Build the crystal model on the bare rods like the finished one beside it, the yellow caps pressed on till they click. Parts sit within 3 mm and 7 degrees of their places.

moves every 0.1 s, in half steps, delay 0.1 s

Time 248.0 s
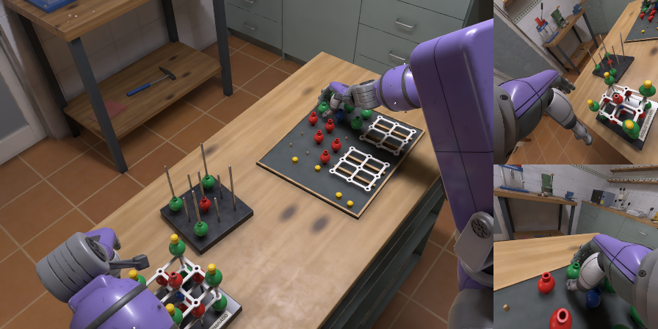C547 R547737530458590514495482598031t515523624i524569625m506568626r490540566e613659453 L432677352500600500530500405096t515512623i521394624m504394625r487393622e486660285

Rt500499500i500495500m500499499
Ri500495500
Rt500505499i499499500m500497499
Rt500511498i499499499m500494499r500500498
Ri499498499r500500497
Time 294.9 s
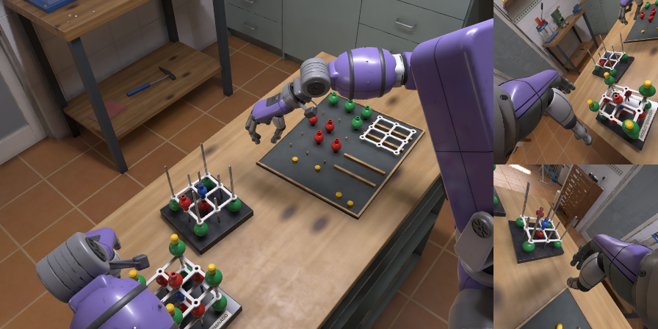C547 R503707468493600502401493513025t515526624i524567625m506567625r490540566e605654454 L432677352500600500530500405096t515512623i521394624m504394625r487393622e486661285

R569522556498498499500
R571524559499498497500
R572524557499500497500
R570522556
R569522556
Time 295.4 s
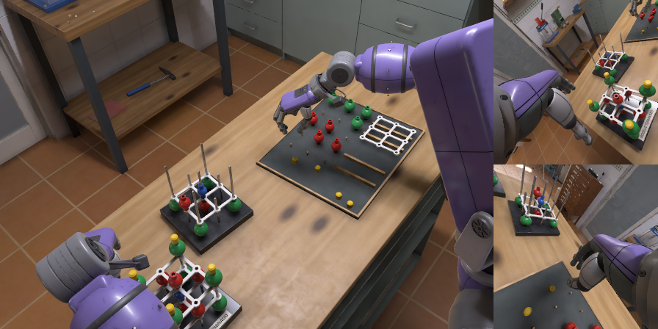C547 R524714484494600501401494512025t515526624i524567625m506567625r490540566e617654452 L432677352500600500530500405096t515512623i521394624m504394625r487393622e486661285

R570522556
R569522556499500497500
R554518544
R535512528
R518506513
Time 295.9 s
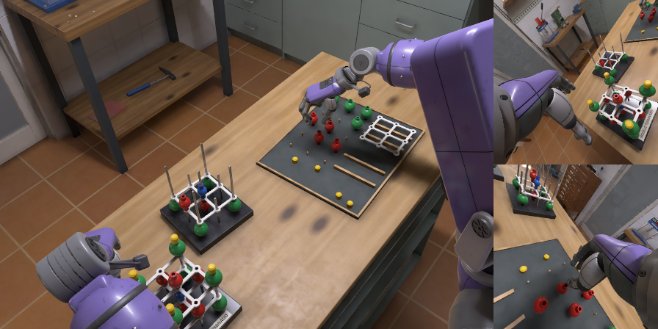C547 R539718496495600500401495512026t515526624i524567625m506567625r490540566e621654451 L432677352500600500530500405096t515512623i521394624m504394625r487393622e486661285

hold
hold
hold
R498512499501498498500
R498528499
R498544499
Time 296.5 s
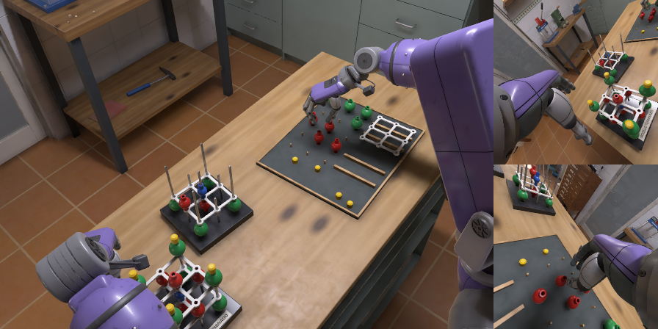C547 R540721497496600501401496511026t515526624i524567625m506567625r490540566e620654451 L432677352500600500530500405096t515512623i521394624m504394625r487393622e486661285

R500552500
R502546501
R500532500
R500516500
R500506500
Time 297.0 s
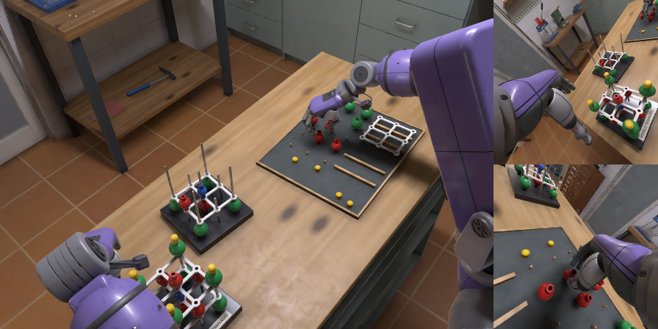C547 R540731497496600501401496511026t515526624i524567625m506567625r490540566e617656452 L432677352500600500530500405096t515512623i521394624m504394625r487393622e486661285

hold
hold
Rt500502500i500498500m500498500
Rt500504500i500496500m500495500
Ri500496500
Rt500504500i500495500m500495500
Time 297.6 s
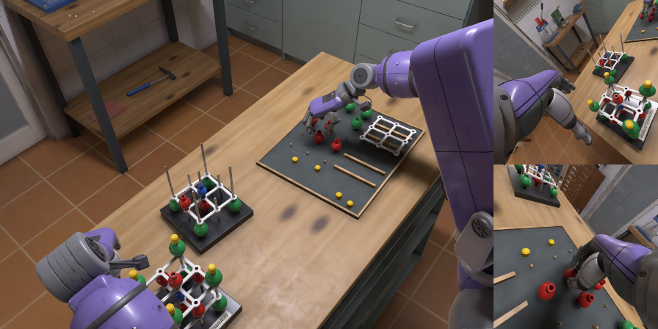C547 R540732497496600501401496511020t515529624i524564625m506564625r490540566e617656452 L432677352500600500530500405096t515512623i521394624m504394625r487393622e486661285

Rt500503500i500495500m500495500
Rt500503500i500495500m500495500
Rt500503500i500495500m500495500
Rt500503500i500495500m500495500
Rt500503500i500495500m501500500
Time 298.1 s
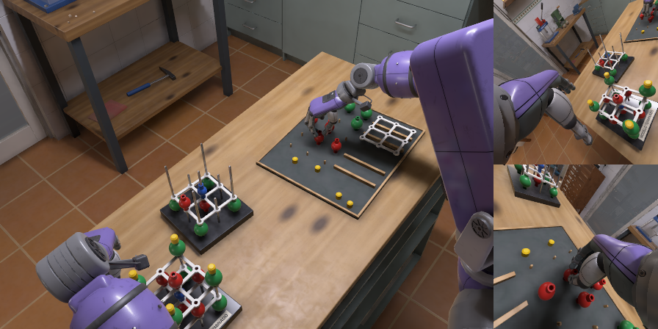C547 R540732497496600501401496511008t515533624i524557625m506557625r490540566e617656452 L432677352500600500530500405096t515512623i521394624m504394625r487393622e486661285

Rt500499500i500495500m500501500
Rt500502499i499499499m500497499
Rt501507498i499497498m499495498r500501498
R500498500t501509497r500500497
R500484500t501507498
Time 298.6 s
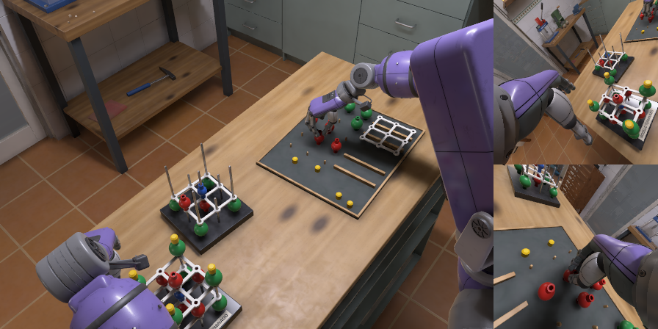C547 R540731497496600501401496511005t515534624i524554625m506556625r490540565e617656452 L432677352500600500530500405096t515512623i521394624m504394625r487393622e486661285

R500466500i499497499m500495498r500500497
R496438498t500506499r500500497
R488418492
R465416481r500501497
R441432467t499507498i499497499m500495498
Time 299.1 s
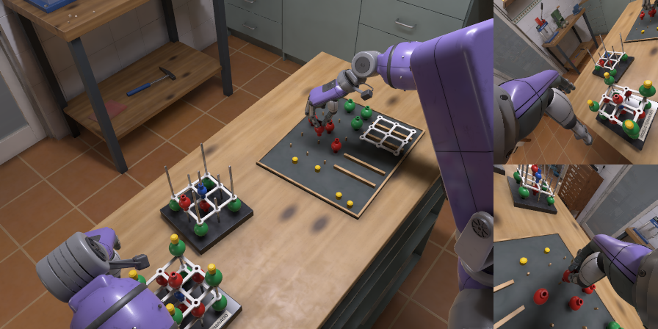C547 R538717496496600501401496511004t516535624i524553625m506555625r490540560e621654451 L432677352500600500530500405096t515512623i521394624m504394625r487393622e486661285

R422446455t499508498i499496499r500501497
R414454449
R414458449r500501498
R412458448t499508497
R414460449t499509497m499494498r500501499
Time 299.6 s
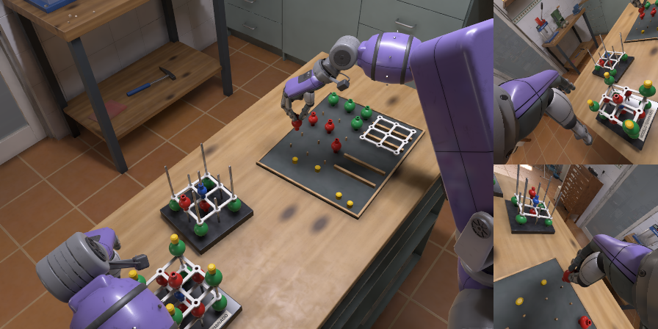C547 R517704484496600501401496511003t515535624i523553625m506556625r490542557e609654454 L432677352500600500530500405096t515512623i521394624m504394625r487393622e486661285

R415460450499502502500r500501499e439490506
R415460450
R414458449m500494497
R412460448
R414460449502500501500
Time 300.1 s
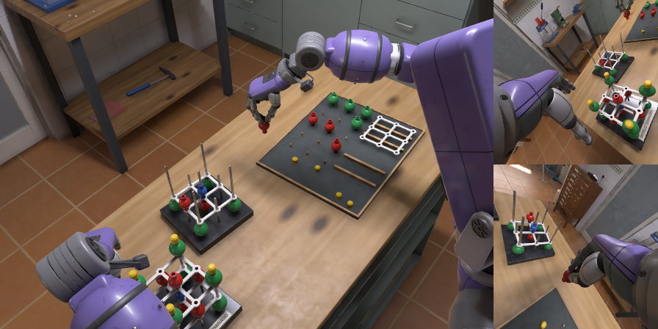C547 R494693470496600500401496512003t515536624i523553625m506555626r490543555e590652454 L432677352500600500530500405096t515512623i521394624m504394625r487393622e486661285

R415460450
R416460448
R413464446500502500500e415476474
R408470446
R406478446
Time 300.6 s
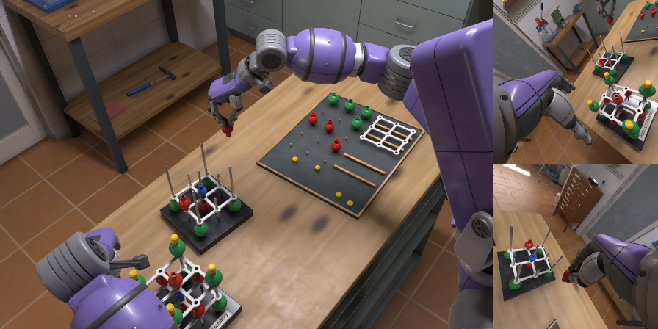C547 R471683457496600500401496513003t515536624i523553625m506555626r490543555e567647448 L432677352500600500530500405096t515512623i521394624m504394625r487393622e486661285

R410490447t499510497
R419516452
R438546463501502503500m500493497
R465568481
R487578494e493530496
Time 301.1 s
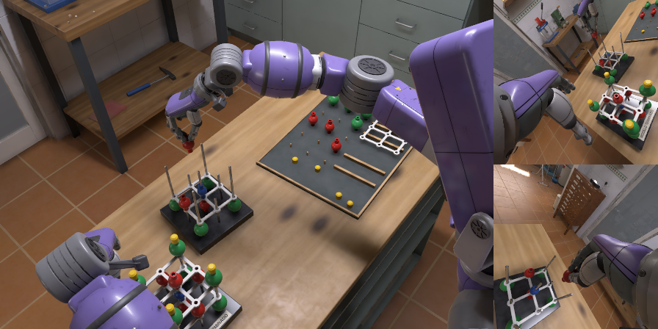C547 R450687444496600500401496514003t515536624i523553625m506555626r490543555e550649439 L432677352500600500530500405096t515512623i521394624m504394625r487393622e486661285

R498568499
R500546500
R500526500
R500508500
hold
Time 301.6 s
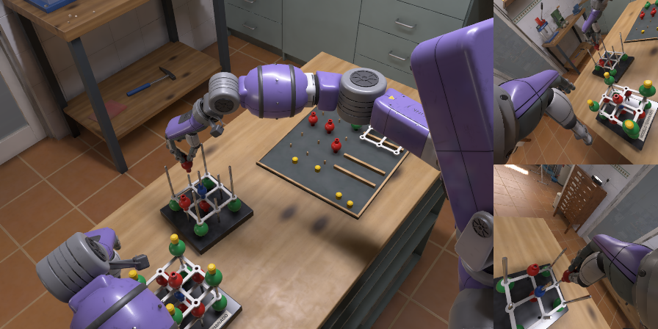C547 R450700444495600501401495514003t515536624i523553625m506555626r490543555e550654439 L432677352500600500530500405096t515512623i521394624m504394625r487393622e486661285

hold
hold
R501502498502498501500
R501502498504496502500
R501506498506492505500
R499506497510492507500
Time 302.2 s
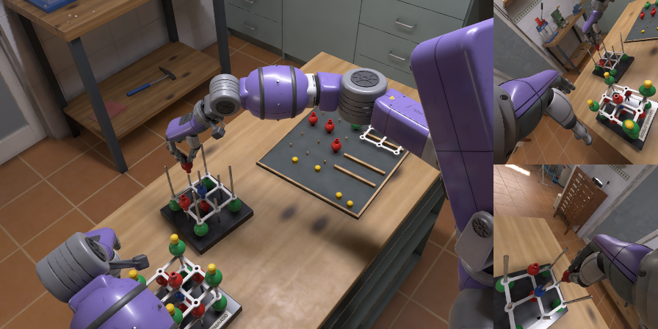C547 R450700444493600503401493511003t515536624i523553625m506555626r490543555e552654439 L432677352500600500530500405096t515512623i521394624m504394625r487393622e486661285

R501506498510492507500
R501504498506494505500
R501510498
R501518498
R500522500
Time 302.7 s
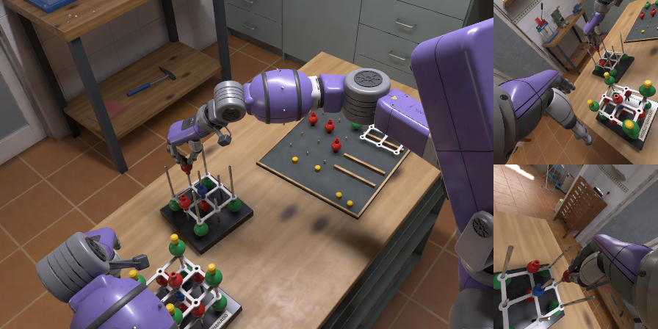C547 R450703444489599508401489506003t515536624i523553625m506555626r490543555e553656441 L432677352500600500530500405096t515512623i521394624m504394625r487393622e486661285

R499526502
R500534500
R500542500
R498538499t499506498i500498499m500494497
R501530498
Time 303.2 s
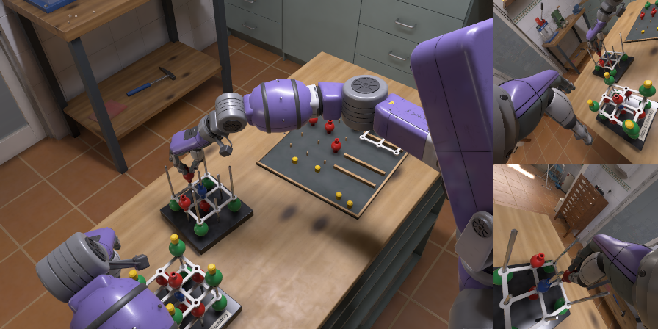C547 R450712444489599508401489506003t515536624i524553625m507555626r490543555e553660440 L432677352500600500530500405096t515512623i521394624m504394625r487393622e486661285

R501516498r500500501
Rt499507498m499494497
Rt500508497i499498499m499493496
Rt500509497i499497499m499492496
Rt500507498i499498499m500494497
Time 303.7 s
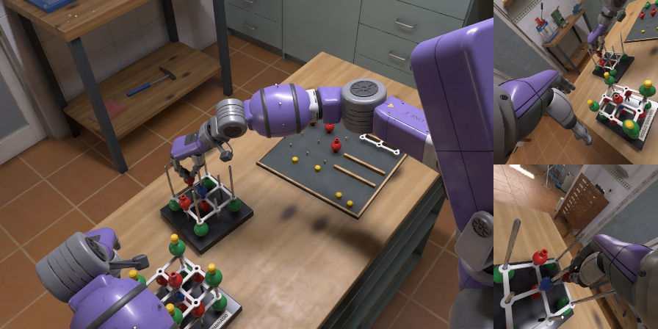C547 R450714444489599508401489506003t515536624i524553625m506556626r490543556e553661440 L432677352500600500530500405096t515512623i521394624m504394625r487393622e486661285

Rt500502500i500499500m500498500
Rt500499500i500501500m500501500
Rt500498500i500501500m500501500
Rt500498500i500502500m500502500
Rt500497500i500503500m500502500
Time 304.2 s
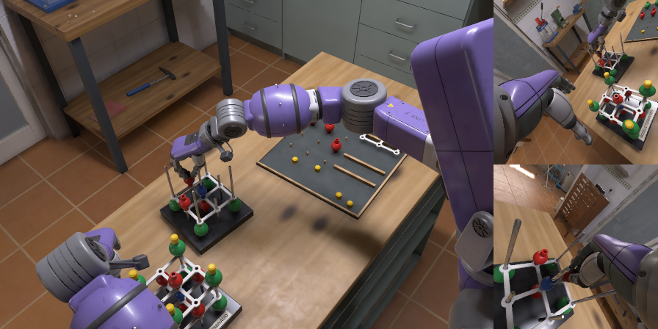C547 R450714444489599508401489506008t515534624i524555625m506559626r490543556e553661440 L432677352500600500530500405096t515512623i521394624m504394625r487393622e486661285

Rt500494500i501508500m500507499r500499501
Ri500510500m500508499r500498505
Rt500497500m500505499r500499505
Rr500499506
Rr500499505
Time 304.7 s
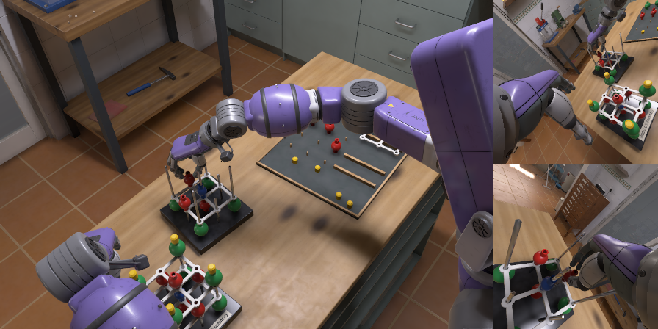C547 R450714444489599508401489506021t515529624i524565625m506566625r490541563e553661440 L432677352500600500530500405096t515512623i521394624m504394625r487393622e486661285

hold
hold
R500484500t500498500i500502500m500501500r500500501
R500464500e500478504
R500436500m500501500e502464505
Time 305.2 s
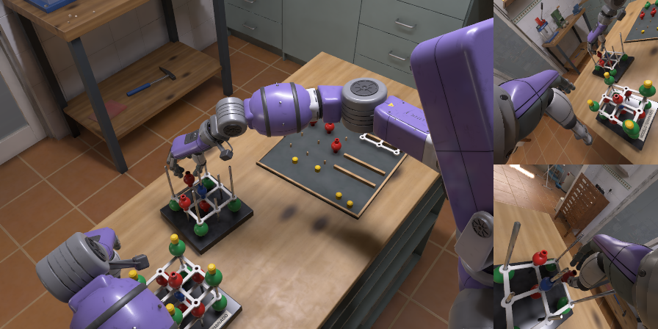C547 R450710444489599508401489506024t515527624i524566625m506566625r490540566e553659440 L432677352500600500530500405096t515512623i521394624m504394625r487393622e486661285

R504420502
R516410508
R537418516
R562448528498500499500
R584480538496498498500
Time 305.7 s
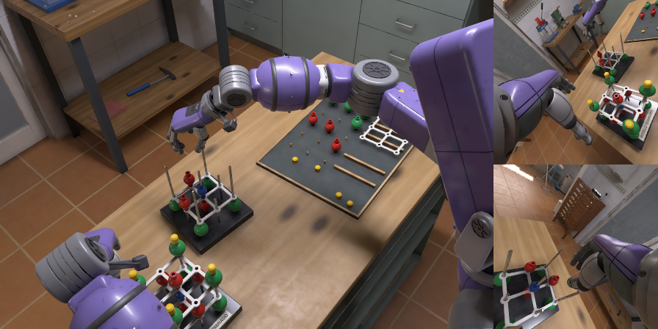C547 R457691447489599508401489506025t515527624i524567625m506567625r490540566e561651445 L432677352500600500530500405096t515512623i521394624m504394625r487393622e486661285

R593504541
R590514539497498496500e589500532
R588520538
R581522535
R579526534497500496500
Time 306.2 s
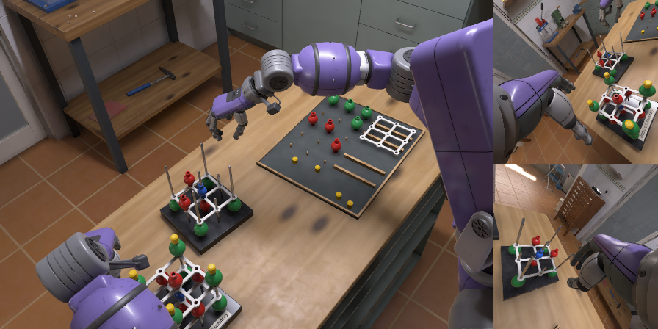C547 R480694457490599506401490505025t515527624i524567625m506567625r490540566e583652453 L432677352500600500530500405096t515512623i521394624m504394625r487393622e486661285

R578528536
R576528535
R577528533496498498500
R579528534
R575528534
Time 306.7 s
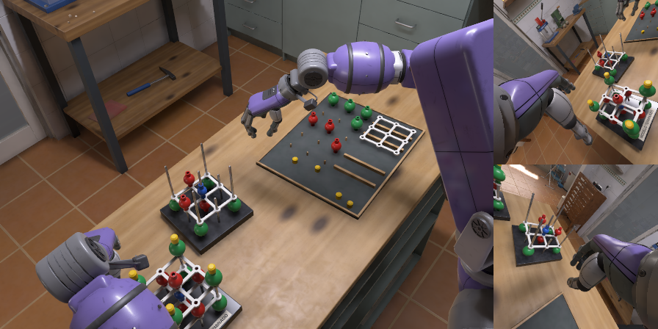C547 R501701466492600504400492505025t515527624i524567625m506567625r490540566e603654455 L432677352500600500530500405096t515512623i521394624m504394625r487393622e486661285

R576528535499500497500
R577528533497498496500
R579528534
R578528536
R575526534498500499500
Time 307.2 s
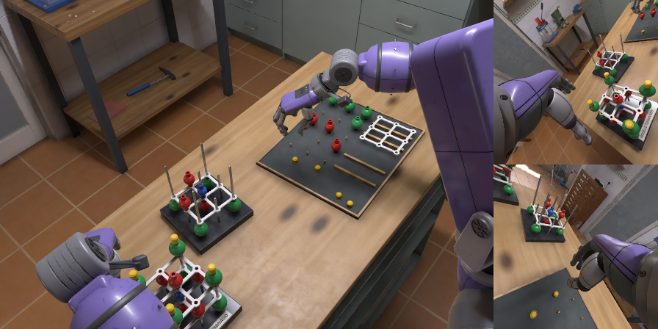C547 R522708475493600503400493504025t515527624i524567625m506567625r490540566e619654452 L432677352500600500530500405096t515512623i521394624m504394625r487393622e486661285

R577528533497500496500
R577528533
R579528534
R575526534498498499500e538500485
R571526532e528502487
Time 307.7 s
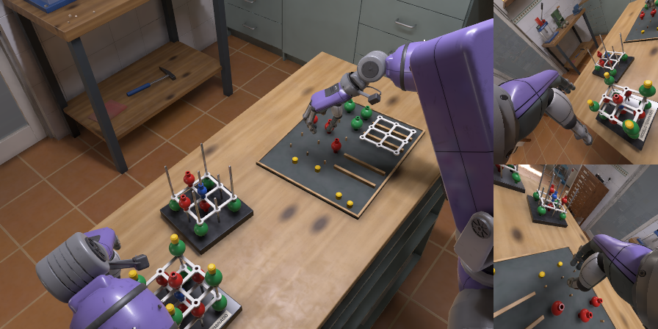C547 R543716484495600501400495504025t515527624i524567625m506567625r490540566e630652448 L432677352500600500530500405096t515512623i521394624m504394625r487393622e486661285

R557522525498498499500e520504492
R539516517499500497500
R519506507
R506502501
hold
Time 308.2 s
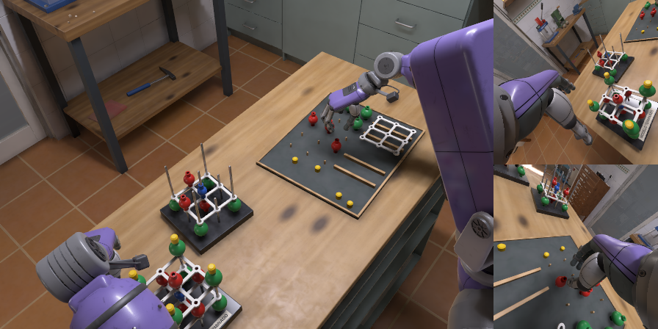C547 R552719487495600500400495503025t515527624i524567625m506567625r490540566e634652446 L432677352500600500530500405096t515512623i521394624m504394625r487393622e486661285

R499500502
hold
R500502500
R500514500
R500528500
R499542502498498499500
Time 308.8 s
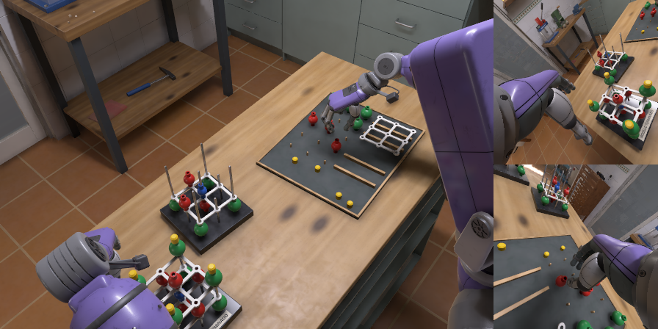C547 R552721488496600500400496503025t515527624i524567625m506567625r490540566e633653446 L432677352500600500530500405096t515512623i521394624m504394625r487393622e486661285

R499550502
R500546500500500500500
R503534499
R503516499
R500506500
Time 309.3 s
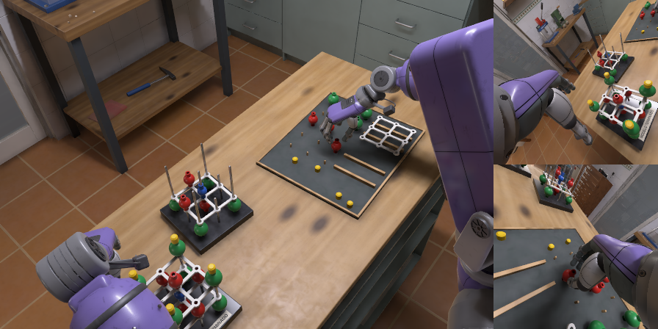C547 R552731488496600500400496503025t515527624i524567625m506567625r490540566e630654448 L432677352500600500530500405096t515512623i521394624m504394625r487393622e486661285

hold
hold
Rt500502500i500498500m500498500
Rt500504500i500496500m500496500
Rt500504500m500496500
Rt500504500i500496500m500495500
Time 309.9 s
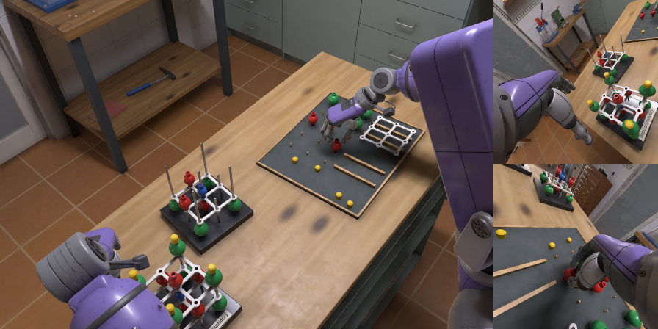C547 R552732488496600500400496503018t515530624i524564625m506563625r490540566e630654448 L432677352500600500530500405096t515512623i521394624m504394625r487393622e486661285

Rt500503500i500496500m500495500
Rt500503500i500496500m500495500
Rt500503500i500496500m500495500
Rt500504500i500496500m500495500
Ri500496500m500501500
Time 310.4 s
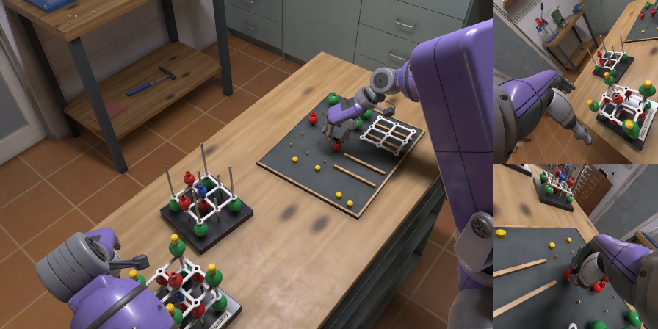C547 R552731488496600500400496503008t515534624i524558625m507556625r490540566e630654448 L432677352500600500530500405096t515512623i521394624m504394625r487393622e486661285

Rt500499500i500496500
Rt500501500i499500500m500499500
Rt501505498i499498499m500496499r500500499
R500498500t501508498m500495499r500500497
R500484500i499497499
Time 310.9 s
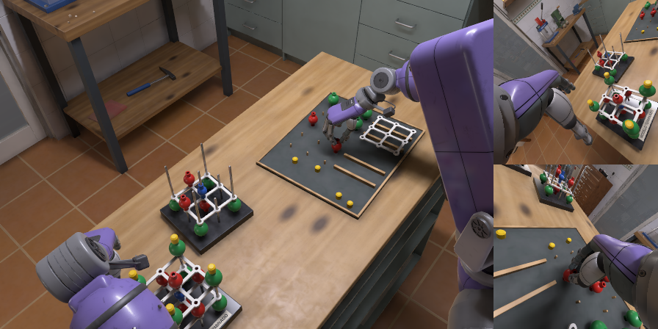C547 R552731488496600500400496503006t515535624i524556625m507556625r490541565e630654448 L432677352500600500530500405096t515512623i521394624m504394625r487393622e486661285

R500464500t501507498m499496498r500500497
R497438496i499496498r500500497
R489418490t500507498
R468418475m500497499r500501497
R445432458
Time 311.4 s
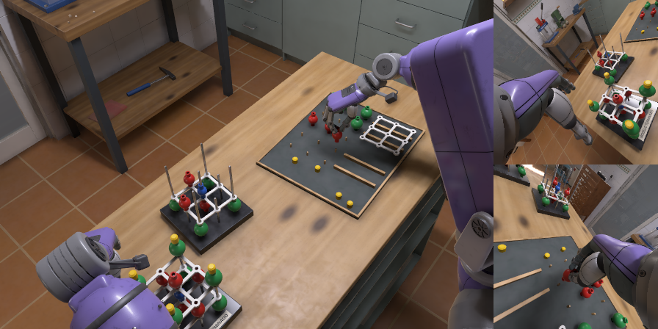C547 R549715485496600500400496503003t515537624i523556625m506555625r490541560e633652446 L432677352500600500530500405096t515512623i521394624m504394625r487393622e486661285

R428446447r500501497
R420454441t499507498i499496499m500496498
R418458436r500501498
R420460436499502502500
R421460439r500501499
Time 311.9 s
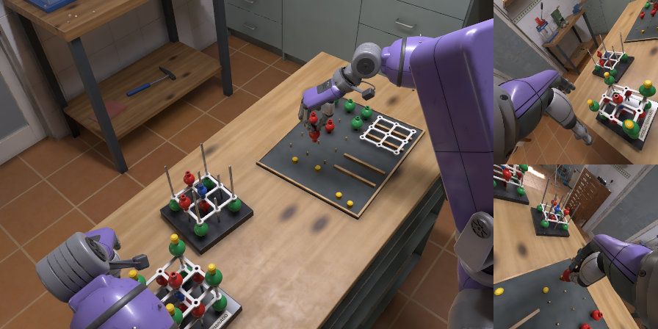C547 R528703470496600500400496503003t515537624i523556625m506555625r490542557e625652450 L432677352500600500530500405096t515512623i521394624m504394625r487393622e486661285

R421460439
R419458438
R421460439
R421458439e422496513
R421460439500502500500e416490508
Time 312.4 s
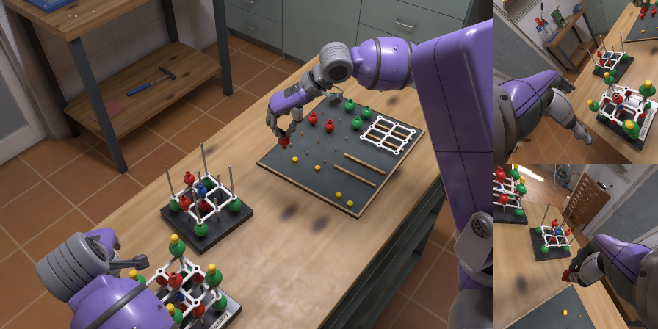C547 R507692454496600499400496503003t515537624i523556625m506555625r490543556e607653454 L432677352500600500530500405096t515512623i521394624m504394625r487393622e486661285

R421458439e411488504
R422462437e410490498
R420466436e408488493
R418470436
R414480434
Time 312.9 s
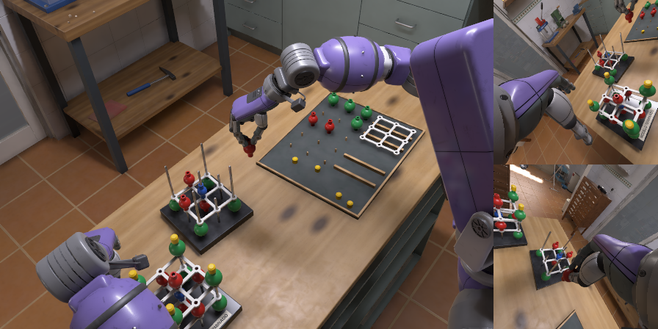C547 R486682437496600500400496504003t515537624i523556625m506555625r490543556e583650453 L432677352500600500530500405096t515512623i521394624m504394625r487393622e486661285

R416490435
R426518442502502501500
R442544454t499509497
R466568474i499495498m500495498
R486576491e495526497
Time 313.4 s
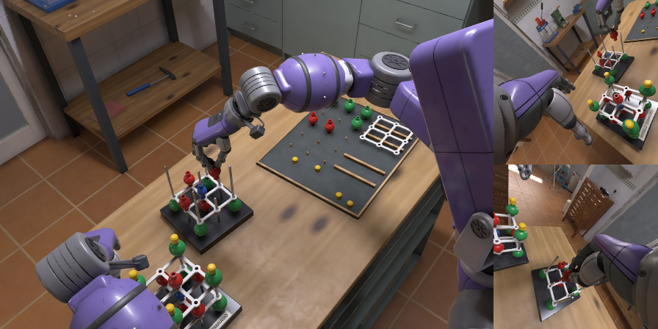C547 R468689424496600500400496505003t515537624i523555625m506555625r490543556e565652447 L432677352500600500530500405096t515512623i521394624m504394625r487393622e486661285

R498566499
R502546501t499506498i500497499m500497498
R503526499
hold
R500500500m500496499
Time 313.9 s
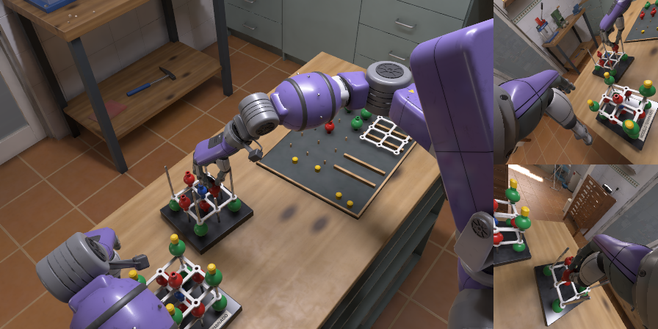C547 R468700424496600500400496505003t514537624i524555625m506556625r490543556e565656448 L432677352500600500530500405096t515512623i521394624m504394625r487393622e486661285

hold
hold
R500500500501500503500
R500502500503500504500
R500506500506500505500
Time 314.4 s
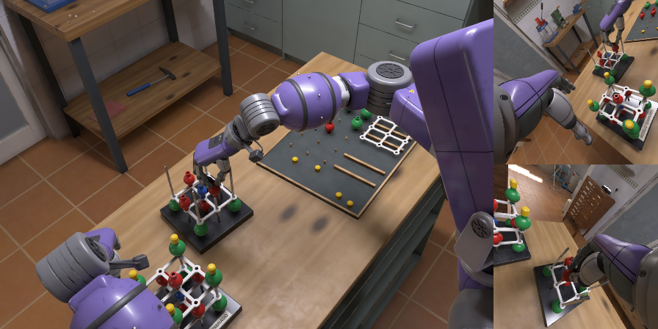C547 R468700424494600501400494505003t514537624i524555625m507555626r490543556e566656448 L432677352500600500530500405096t515512623i521394624m504394625r487393622e486661285

R500508500507500508500
R500506500505500507500
R502506501505500504500
R500510500
R500516500
